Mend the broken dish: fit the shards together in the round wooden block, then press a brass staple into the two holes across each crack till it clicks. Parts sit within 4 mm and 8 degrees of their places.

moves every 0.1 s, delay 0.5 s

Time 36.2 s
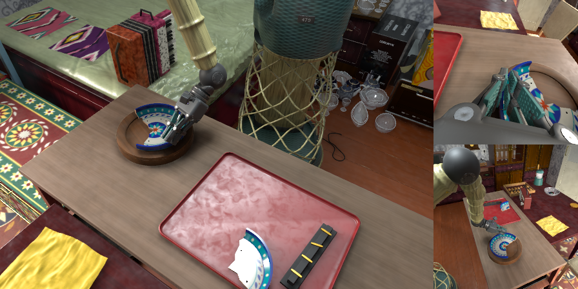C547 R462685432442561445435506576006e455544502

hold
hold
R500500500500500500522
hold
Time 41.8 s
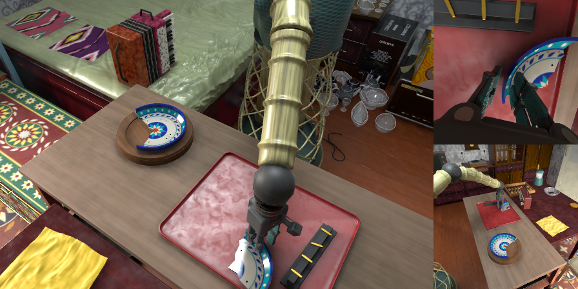C547 R526695350500600498418499443028e542580456

hold
hold
R500499501
R500493501
R500486500
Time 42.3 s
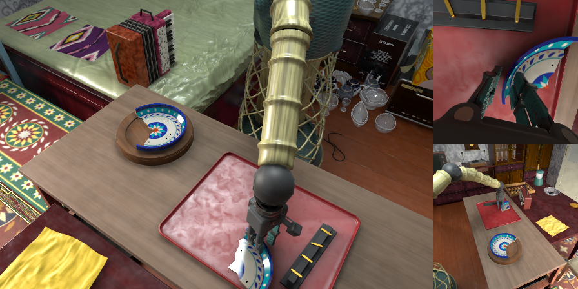C547 R526695350500600498418499443018e542580456

R500476500500498500500
R499469502500496500500
R495465505500491500500
R490467508500485500500
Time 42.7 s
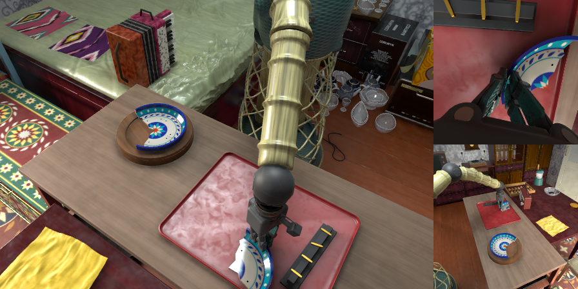C547 R526695350500600498418499443009e542579456

R485474512500483499500
R481480516500482499500
R479486518500482500500
R478489518500482500500
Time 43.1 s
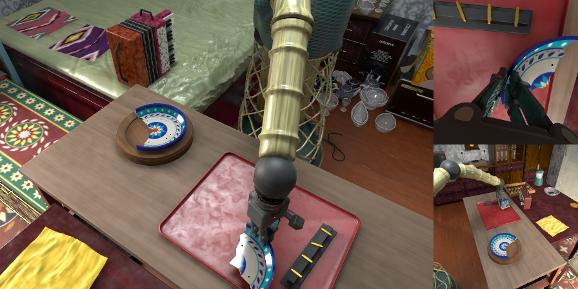C547 R526684351500600498421499439009e542570458

R479493518500482500500
R479495518500482500500
R479497518501482500500
R480498517500482500500
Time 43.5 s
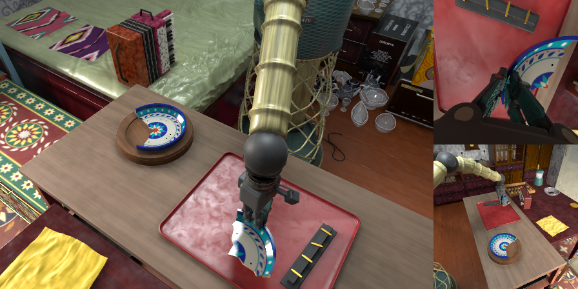C547 R518674357501600498440499420009e535558463

R480499517500482500500
R481499517500482500500
R480498516500482500500
R480499516500482500500
